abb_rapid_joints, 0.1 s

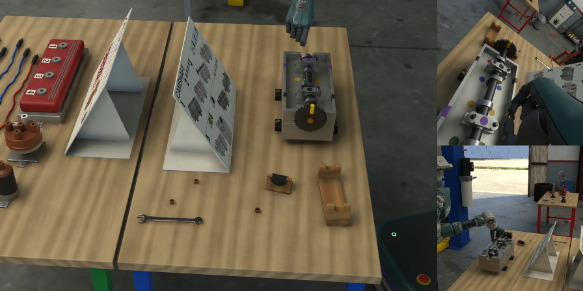R joints 41 72 -36 104 101 -69 -39, 486 -283 206, 0 0 -100, 50 87 0, 2, tips 17 33 106, 19 57 108, 6 44 64, -10 43 57, -22 41 52. Torso joints 751. Base. Camera 1231 1380 1308, -21 -74 -64, -96 28 0
MoveAbsJ [40.9,72.4,-35.9,103.8,100.5,-69.4,-38.8], vmax, fine, tool0;
g_MoveTo 2.4;
Set_thumb [17.2,33.5,106.5];
Set_index [18.6,57.4,107.9];
Set_middle [6.5,44.4,64.1];
Set_ring [-10.0,42.6,57.1];
Set_little [-21.8,41.5,51.8];
Set_torso [751.5];
Set_base [0.0,0.0,0.0];

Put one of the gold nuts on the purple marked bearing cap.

MoveAbsJ [42.6,69.7,-35.9,100.0,103.2,-75.0,-47.7], vmax, fine, tool0;
g_MoveTo 0.5;
Set_thumb [17.2,35.6,105.4];
Set_index [19.5,52.5,105.2];
Set_middle [6.5,44.6,64.9];
Set_ring [-10.0,42.8,57.1];
Set_little [-21.5,41.5,51.7];
Set_base [0.1,0.1,0.0];
